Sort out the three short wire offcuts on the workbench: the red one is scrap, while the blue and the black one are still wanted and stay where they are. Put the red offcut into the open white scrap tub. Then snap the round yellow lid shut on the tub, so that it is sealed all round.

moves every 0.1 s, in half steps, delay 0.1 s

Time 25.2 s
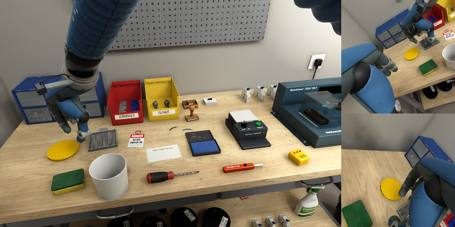C531 R415601392502600497421503562036t528532687i528618689m511570620r482564606e510483312 L399571312500600501532500405154t526517696i537333698m507332700r478331694e420488172

R399546579506496506500
R409560572
R424564562
R443556552
R459544536e489638560
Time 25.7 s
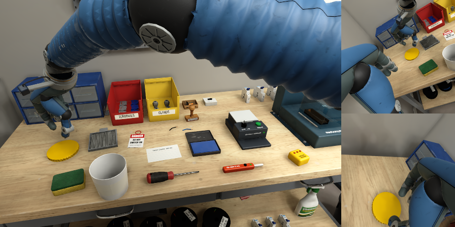C531 R396609406503600498420504559036t528532687i528618689m511570620r482564606e504506324 L399571312500600501532501405154t526517696i537333698m507332700r478331694e420488171

R478528524e495604537
R492514510
R501506502
hold
hold
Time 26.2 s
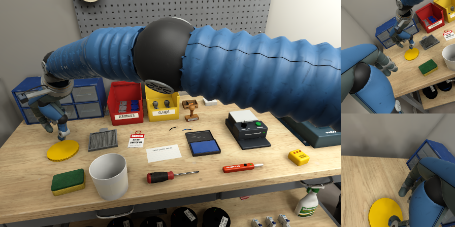C531 R389615410501600500420501559036t528532687i528618689m511570620r482564606e502520329 L399571311500600500532500405154t526517696i537333698m507332700r478331694e420488171

hold
Rt500499501i500502502
Rt501490506i501509507m499501515
Rt502475511i504529512m498513545
Rt500465510i507540508m498555571
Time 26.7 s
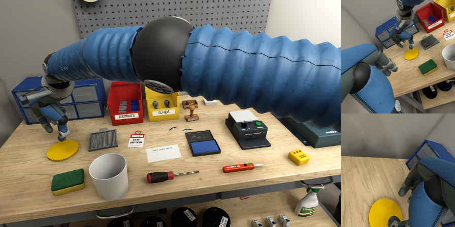C531 R389615410500600500420500560041t528529689i528622692m510569624r482564606e502520329 L399571312500600500532500405154t526517696i537333698m507332700r478331694e420488172

Rt493466503i511533502m501591560
Rt499479499i509513499m503580530
Rt500488497i506506498m502540505
Ri503504499m501515499
Rm500506499
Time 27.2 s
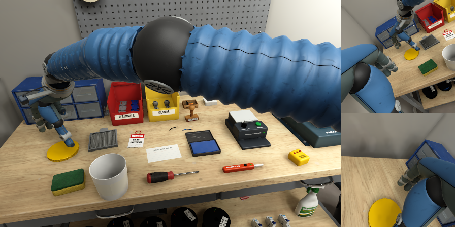C531 R389615410500600500420500560153t527485697i541665699m511663700r482564606e502520329 L399571311500600500532500405154t526517696i537333698m507332700r478331694e420488171

hold
hold
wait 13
R509514499t500512502i500490501m500493500
R509534499i500487501m500487500
R509556499i500494500
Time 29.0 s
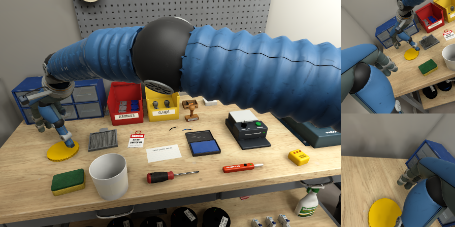C531 R390617410500600500420500560141t527492698i542658700m511661699r482564606e502522329 L399571311500600500532500405154t526517696i537333698m507332700r478331694e420488172

R509564499i500497500
R509560499t500503500m500500501
R509550499t499500500m500499500
R508536497m500499500e504566524
R509526496t500499500e506564520 Le494514516
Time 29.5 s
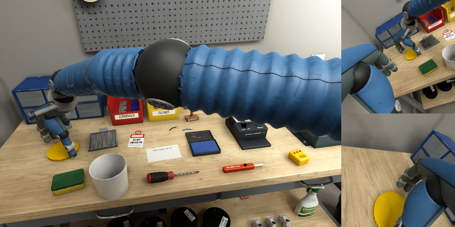C531 R390629411500600500420500560134t526495698i542655700m511655699r482564606e502530331 L399571312500600500532500405154t526517696i537333698m507332700r478331694e420488171

R509520496
R508514497
hold
R511508498
Rm501502501
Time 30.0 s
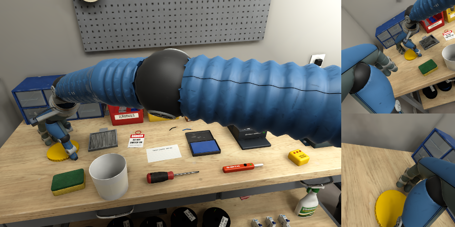C531 R389632411499600501420499560133t526495698i542655700m510654699r482564606e501532329 L399571311500600500532500405154t526517696i537333698m507332700r478331694e419489172

hold
hold
R511508498t500508500i500492500m500491500
R511510498t500512500i500488500m500488500
Rt500513500i500489500m500488500
Rt500514501i500489500m500487501
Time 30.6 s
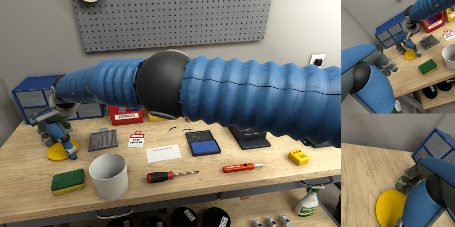C531 R389632411500600501420499560118t526501698i542644700m511646699r482564606e502533330 L399571311500600500532500405154t526517696i537333698m507332700r478331694e419489172

R512512497497500499500t500513501i500495500m500495501
Rt500501500i500501500m500495500
Ri500501500m500495500
hold
hold
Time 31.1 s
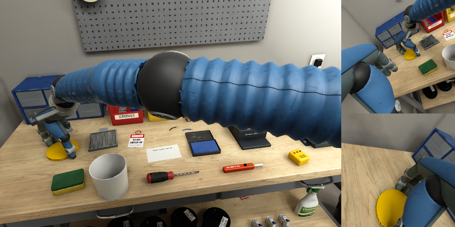C531 R389632411500600501420499559112t526504698i542642700m511642699r482564606e502533330 L399571312500600500532500405154t526517696i537333698m507332700r478331694e419489172

hold
Rm500495500
hold
R514514496t500505500i500499500m500499500
Rt500508501i500497500m500498500r500501496
Rt500509501r500500495
Ri500496500m500496501r500500495
Rr500500495
Rr500501495
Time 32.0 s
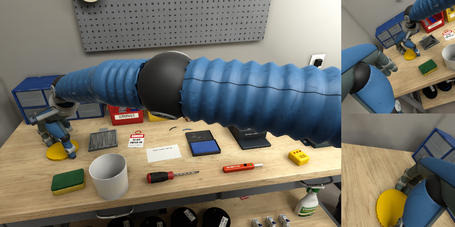C531 R389632411500600500420500560110t526505698i542641700m511642699r482565601e502534331 L399571311500600500532500405154t526517696i537333698m507332700r478331694e419489172

hold
Rr500501496
R509496499500500500500r500501496
R511492498497500499500
R512482497t501508500r500501497
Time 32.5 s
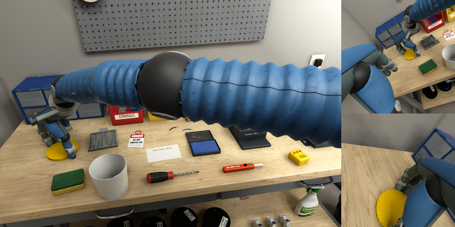C531 R389632411500600501420499559110t526506698i542641700m511641699r482566594e502533330 L399571311500600500532500405154t526517696i537333698m507332700r478331694e419489172

R514456496
R516424495r500502498
R526396485501496502500
R543388474500490500500
R562400459500482500500
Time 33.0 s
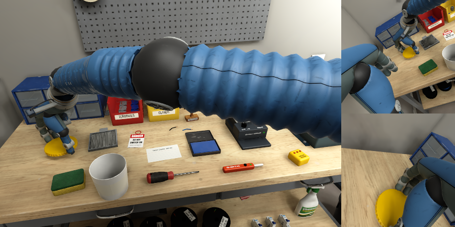C531 R391621410499600500419499559109t526506698i542641700m511641700r482569591e501520324 L399571312500600500532500405154t526517696i537333698m507332700r478331694e420489171

R577416449499478498500
R586430438496474498500e529380479
R595432433495470496500e540378488
R601432428495468496500e560368511
R607432427495468496500e580362534
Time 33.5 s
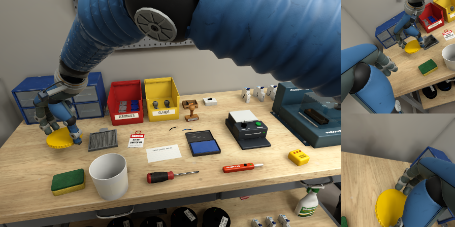C531 R404607400498600502412498547109t527506698i542641700m511641700r482569591e506495316 L399571312501600500532500405154t526517696i537333698m507332700r478331694e419489172

R610440420495472496500e596366554
R613454416492478496500e597384553
R613472414492484496500e590404539
R615490412e580424531
R614502415
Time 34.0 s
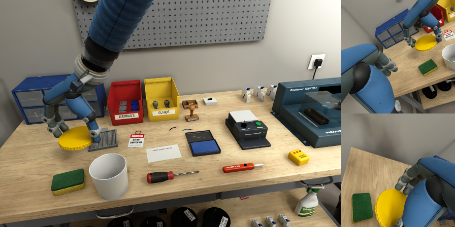C531 R428596382499600502405499531109t527506698i542641700m511641700r482569591e532460324 L400571311500600500532500405154t526517696i537333698m507332700r478331694e419489172

R614506418
R606508428
R590508441
R565508457
R540510476
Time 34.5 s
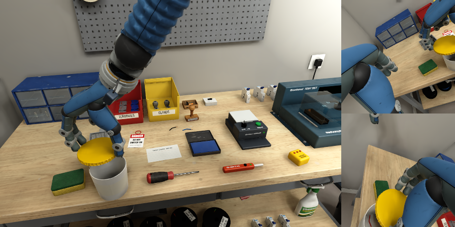C531 R448596367499600502405499530109t527506698i542641700m511641700r482569591e554450341 L400571311500600500532500405154t526517696i537333698m507332700r478331694e419489172

hold
hold
hold
hold
R502510499502500496500
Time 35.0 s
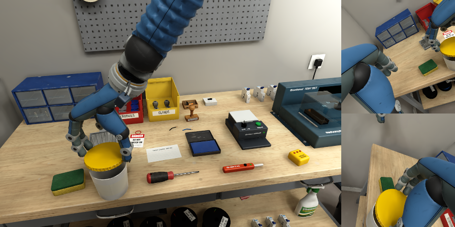C531 R450598364501600499404501529109t527506698i542641700m511641700r482569591e554449340 L399571312500600500532500405154t526517696i537333698m507332700r478331694e419489172

R497524499502500492500
R492534498502500489500e404526412
R491538497502500489500e407532417
R493532497e436532458
R502528499e461528492
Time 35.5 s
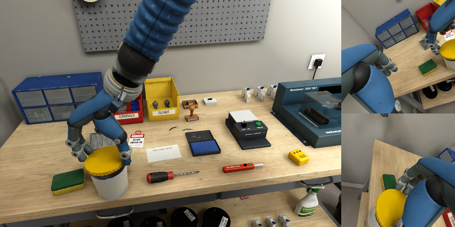C531 R449603364507600499404506529109t527506698i542641700m511641700r482569591e541452327 L399571311500600500532500405154t526517696i537333698m507332700r478331694e419489172

R510516501503500501500e487518520
R518510498
R520514494502500503500
R516516492502500506500
R513512494502500511500
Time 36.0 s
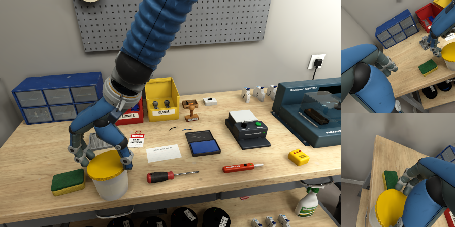C531 R451607364507600501405506529109t527506698i542641700m511641700r482569591e546454338 L399571311500600500532500405154t526517696i537333698m507332700r478331694e419489172

R508500502502500513500e573554651
R508502504e550550608
R505502504500500507500e523538564
Re499524527
hold
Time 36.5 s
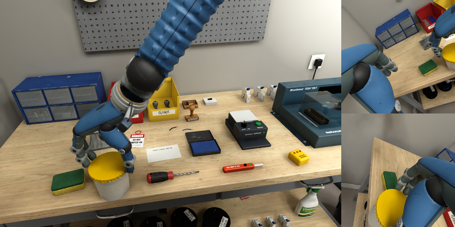C531 R451608364500600503404499529109t527506698i542641700m511641700r482569591e559461361 L400571312500600500532500405154t526517696i537333698m507332700r478331694e419489172

R503502498
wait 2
Rt499506500m501497499
Rt500503500i500499500m500499500
Rt500499500i500501500m500501500
Rt500498500i500502500m500502500
Rt500497500i500503500m500503500
